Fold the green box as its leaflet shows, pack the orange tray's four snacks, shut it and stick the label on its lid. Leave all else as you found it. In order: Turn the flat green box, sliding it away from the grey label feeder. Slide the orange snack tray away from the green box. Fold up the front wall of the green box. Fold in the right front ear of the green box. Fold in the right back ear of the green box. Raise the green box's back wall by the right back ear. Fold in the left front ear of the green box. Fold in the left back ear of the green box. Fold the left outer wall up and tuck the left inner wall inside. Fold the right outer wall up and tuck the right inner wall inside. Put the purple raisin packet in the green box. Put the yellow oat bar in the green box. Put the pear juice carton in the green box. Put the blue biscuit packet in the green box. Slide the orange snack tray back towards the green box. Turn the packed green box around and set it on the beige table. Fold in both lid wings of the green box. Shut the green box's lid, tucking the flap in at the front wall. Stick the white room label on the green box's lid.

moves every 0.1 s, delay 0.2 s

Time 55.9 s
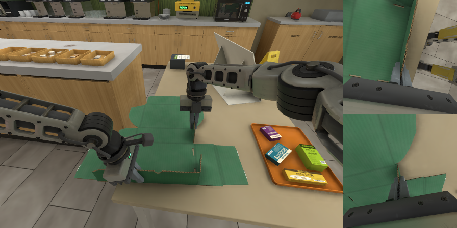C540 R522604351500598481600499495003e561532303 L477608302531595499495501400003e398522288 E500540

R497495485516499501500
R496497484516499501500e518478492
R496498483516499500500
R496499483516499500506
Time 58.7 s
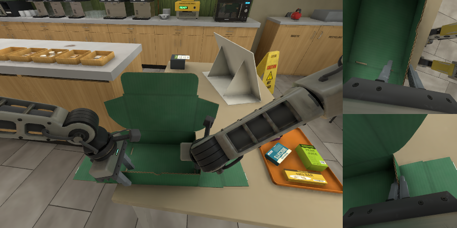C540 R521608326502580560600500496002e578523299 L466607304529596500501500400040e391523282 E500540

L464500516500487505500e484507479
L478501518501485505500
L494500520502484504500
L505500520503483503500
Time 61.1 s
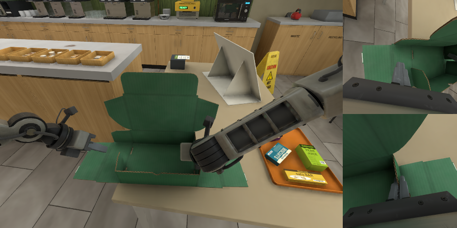C540 R521608326502580560600500496002e578523299 L441605329551580531585459469000e374533257 E500540

L515500540502501492500
L525501515504499500500e510498519
L527501489507496507500e500482503
L520499480507495508500
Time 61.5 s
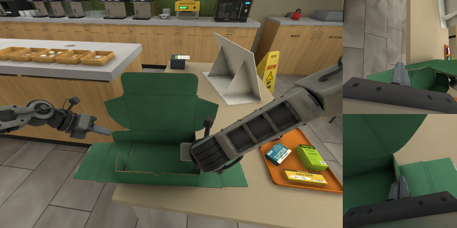C540 R520608326502580560600500496002e578523299 L442605346562572532578447469000e379538267 E500540

L512500482505495507500
L509501484504496507500
L510502484504496507500
L514502484504495508500
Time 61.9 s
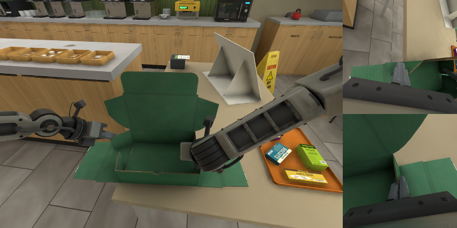C540 R521608326502580560600500496002e578522299 L449604339550575543586459470000e379530268 E500540

L516502486504493510500e500518503
Re498508502 L520501488504492511500e507521512
L529501492504491513500
L537500499504490513500
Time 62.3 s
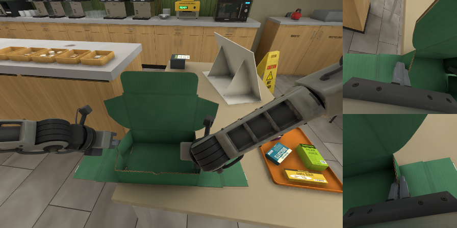C540 R520607326502580560600500496002e578522299 L456604332536578552593473475000e380531268 E500540

L541500513504491511500
L534500520502494507500
L510500507498499501500e510497510
L485500490494503496500e481491484
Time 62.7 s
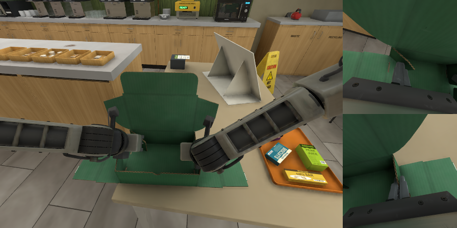C540 R520608326502580560600500496002e578523299 L471604333515579560599491487000e393538285 E500540

L474500484493505494500e468491471
L477501486493504494500e471494471
L487501492496502496500e485497483
hold
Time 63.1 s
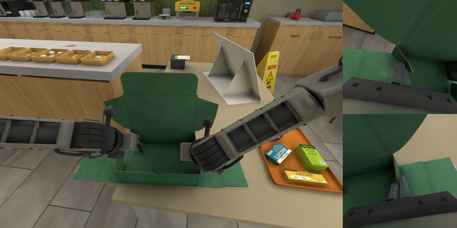C540 R520608327502580560600500496002e578523299 L466604330522582553598485484000e391536282 E500540

hold
hold
hold
hold
L499501502
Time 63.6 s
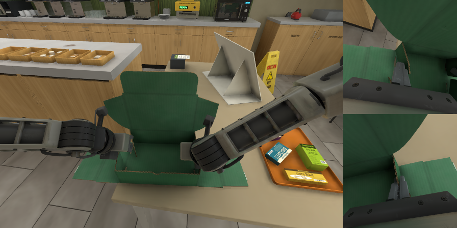C540 R520607326502580560600500496002e578522299 L464604328524583551597482483000e387534278 E500540

hold
hold
L500501501
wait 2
L481501496494502498500
L462502492489502496500
L455501490488502494500
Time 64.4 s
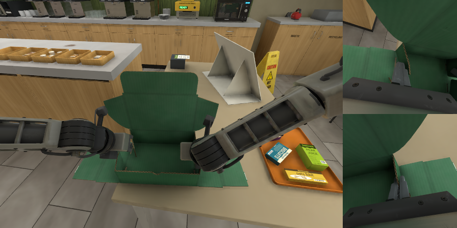C540 R520607326502580560600500496002e578522299 L463604329524583551597482483000e386534278 E500540

L456500490488502494500
L456500490487502494500
L456500490487503494500
L456499490487503494500
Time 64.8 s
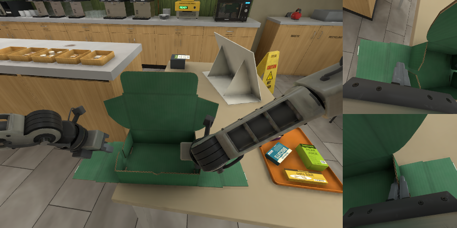C540 R520607326502580560600500496002e578522299 L446604325532588536595472484000e376532262 E500540

L458501490488503494500e494500482
L467509493491503494500e497501491
L476517497495502494500e499503499
L479521499496501494500
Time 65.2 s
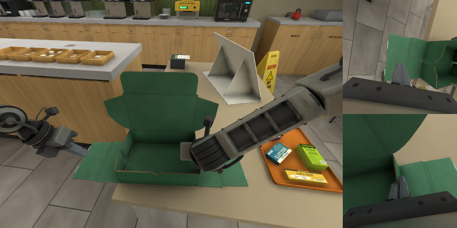C540 R520608326502580560600500496002e578523299 L426604320541590517591461487000e372532250 E500540

L481523500496501493500
L491530500497502490500
L502535500499503487500
L509525500500502487500
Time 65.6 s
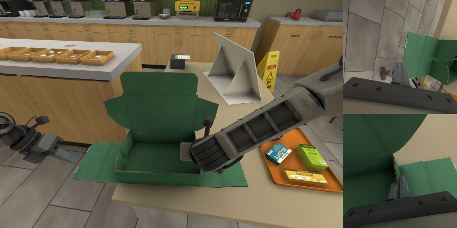C540 R520608326502580560600500496002e578523299 L416612319550586510586451489000e372534251 E500540

L512510500500501489500
L514503500500501490500
L514503500499502490500
L515501500499502490500
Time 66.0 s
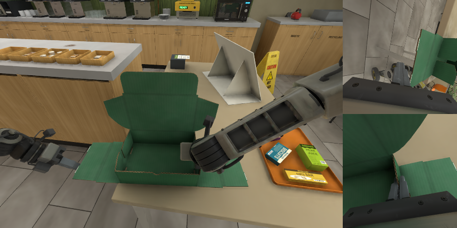C540 R520608326502580560600500496002e578523299 L419623319566575507575435487000e375540257 E500540

L515499500500501490500
L515498500500501490500
L516496499499502490500
L522485499499502490500
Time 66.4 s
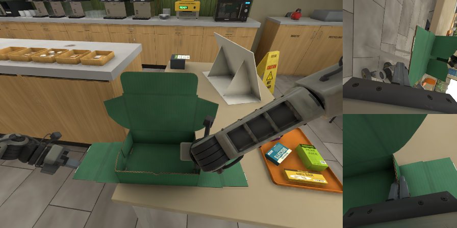C540 R520608326502580560600500496002e578523299 L425623319576564505564425486000e376544259 E500540

L526473500500501491500
L527468499500500497500
L526469499500500502500e495483494
L526474499500500504500
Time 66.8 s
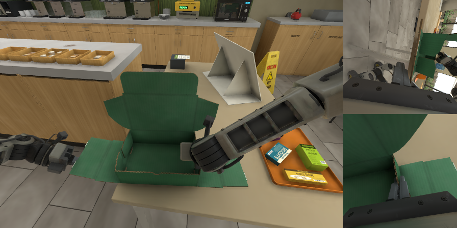C540 R520608326502580560600501496002e578523299 L434616318585552503552416485000e377545260 E500540

L527479500500500504535
L528479498
L527478497500500502540
L524477498500499505531
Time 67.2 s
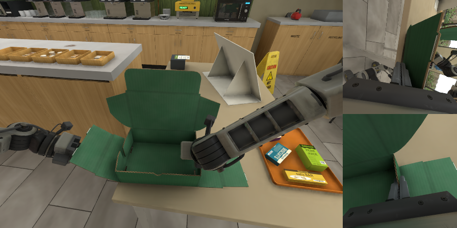C540 R521608327502580560600501495003e579523299 L445605318583556504556418485017e375539258 E500540

L524479498500498509500
L524488498500498514500
L523495500501498516490
L520501500501498518500e513476525
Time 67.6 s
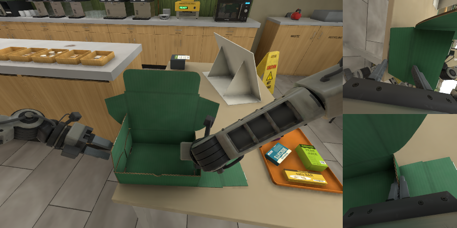C540 R520608327501580561600502496002e579523299 L456595316578563505563424486064e375534259 E500540

L516505501500497519500e517475528
L511506502500497519500e520476528
L505507502501497519500e519482524
L502507503502497520500e520487524
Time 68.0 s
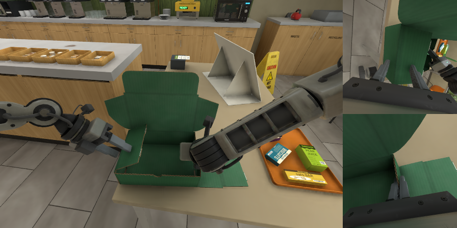C540 R520608327502580560600501495002e578523300 L464594316559581508581443487054e380525268 E500540

L501508504503497520495
L501508505503497519500
L500509506504496519492
L499511508505496519500
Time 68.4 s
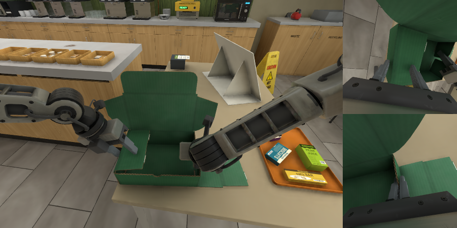C540 R520608327502580560600500495002e578523300 L466596317533593513594468490050e388518278 E500540

L500516511507497517497
L498531518511497510500e518519519
L496542522514498504488e506539513
L494532516511499501500e498531505
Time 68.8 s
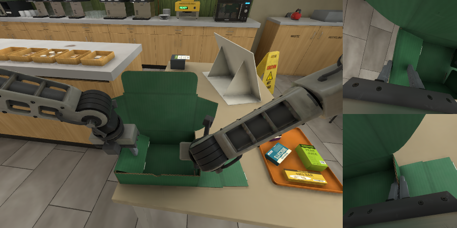C540 R520608327503580560600500495002e578523300 L465600319505597522600496493040e401513288 E500540

L495514508506500499486e496513499
L493504504e494505496
L492503504500500501490
L491503504500500502490
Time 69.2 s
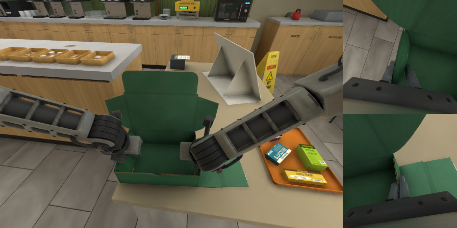C540 R520608327503580560600500495002e578523300 L464610325503593537600499494027e402523291 E500540

L491502503500499502490
L492502503500499503490
L495502503500500503491
L495502503500500502492
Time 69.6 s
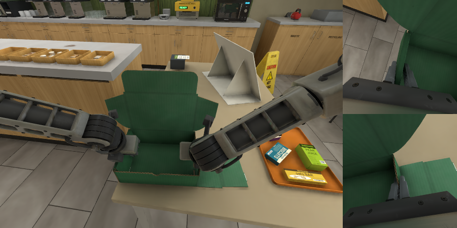C540 R520608327503580560600500495002e578523300 L462610325504593537600498494018e399523289 E500540

L496503502500499502493
L497503502500499502493
L498503502500500501495
L499503502500500500495
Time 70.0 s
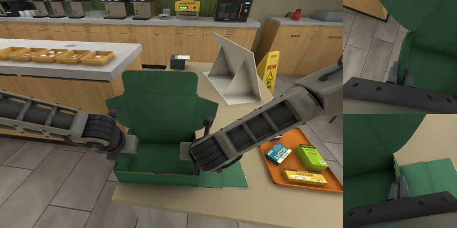C540 R520608327503580560600500495002e578523300 L462610326503593538600499494011e399523289 E500540

L499503502500500500495
L499503502500500500497
L499506502
L499510502e498510500
L499514502500500500507e497514500
L499517502499499500500e499517501
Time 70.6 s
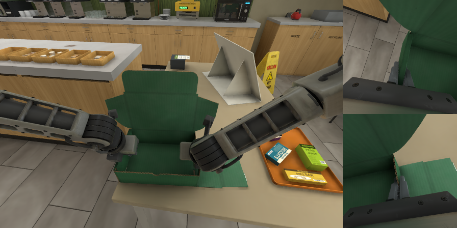C540 R520608327503580560600500495002e578523300 L462610326502593538600500494009e400523290 E500540

L499516501499499500507
L498517501
L498516501
hold
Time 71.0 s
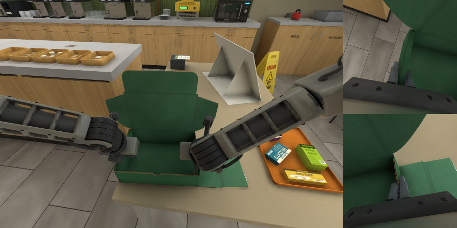C540 R520608327503580560600500495002e578523300 L462612326502593537600500494010e399527290 E500540

hold
R501506502 L499507502502500500490
R501502502502499500518e499499500 L499501502
R501501502 L499499502
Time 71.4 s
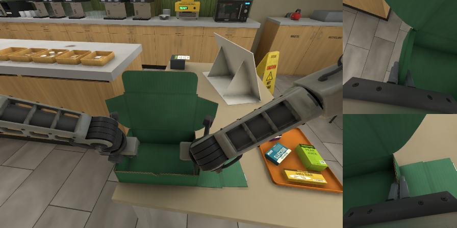C540 R520608327503580560600500495002e578523300 L461613326502593536600500495010e399527290 E500540

hold
R501502502502500499500
R501499501501500499494
R499483495498499500500 L498501501500499499500
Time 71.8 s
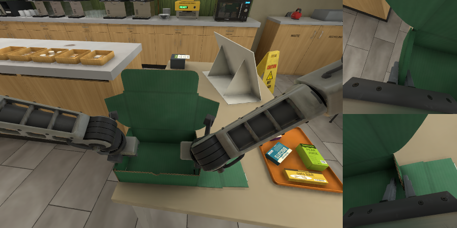C540 R520607326502580560600501496020e578521299 L462612325503593537600500494009e398527289 E500540

R497464489494498501500 L499501501500499497500
R495455486492498502500e512466487 L500500500501500495500
R498457486491498502486e514466484 L500500500501500495500
R513468488489498502500 L499501500500500494500
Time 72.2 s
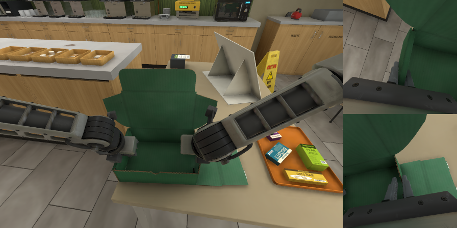C540 R520596323500583555600502498014e581516297 L461612326505593537600497495009e397527288 E500540

R529479490488497502500 L500501500500500493500
R536483491487497503500 L500501500500500493500
R536484491487498503500 L499501501500500493500
R534490492489498504500 L499501501500500493500
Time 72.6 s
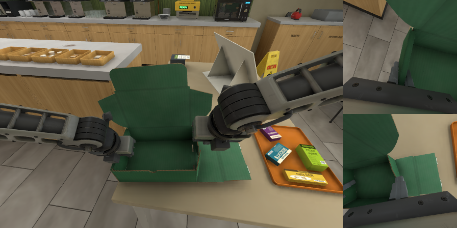C540 R525585318496590543600504500000e593505287 L461612325512592537599489495009e393529285 E500540

R534496493490499504500e533510468 L499501501501500493500
R535498493490499504500e528511469 L500501500501500493500
R536499494491499504500 L499501500501500494500
R539502494492499505500 L499501500500500494500
